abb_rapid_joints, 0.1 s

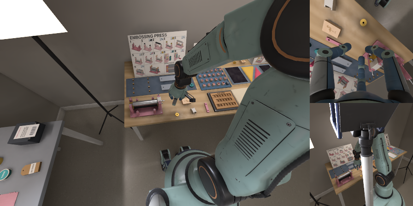R joints -6 9 130 -1 31 -88, 344 37 130, 2 1 -100, -8 100 1, 34, tips 0 -36 147, 17 9 147, -17 10 147. Torso joints 267. Base. Camera 37 201 694, 47 -7 -88, -14 -99 0
MoveAbsJ [-5.7,9.5,129.7,-0.9,31.2,-88.1], vmax, fine, tool0;
g_MoveTo 33.5;
Set_thumb [0.0,-35.8,146.8];
Set_index [16.9,9.2,146.8];
Set_middle [-16.5,10.0,147.2];
Set_torso [267.2];
Set_base [0.0,0.0,0.0];

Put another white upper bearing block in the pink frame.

MoveAbsJ [1.7,11.0,132.9,0.8,27.1,-99.0], vmax, fine, tool0;
g_MoveTo 33.8;
Set_thumb [0.0,-35.7,146.8];
Set_index [17.1,9.2,146.8];
Set_middle [-16.7,9.9,147.2];
